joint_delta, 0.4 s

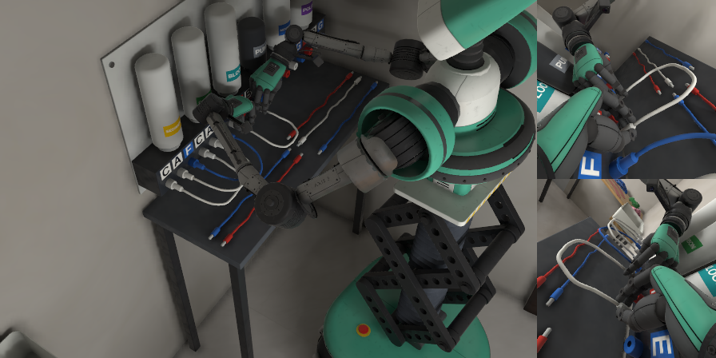R joints 57 4 -41 63 77 -74 -69, 543 91 135, 12 24 -96, -18 96 21, 6, tips 15 35 125, 25 55 126, 7 57 126, -10 42 56, -22 42 51. L joints 41 43 -29 86 93 -75 -67, 527 186 134, 14 -19 -97, -12 97 -21, 6, tips 15 -36 124, 24 -57 126, 6 -58 126, -10 -43 56, -22 -42 50. Torso joints 294. Base. Camera -391 1025 1241, 48 -49 -73, -73 -68 -3

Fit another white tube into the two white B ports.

R516487503461503501481494t502523491i497489496m498487494r500500501l501500501 L514490496474497496490494t502479492i498511496m499511495r500500500l501501501 B500500500
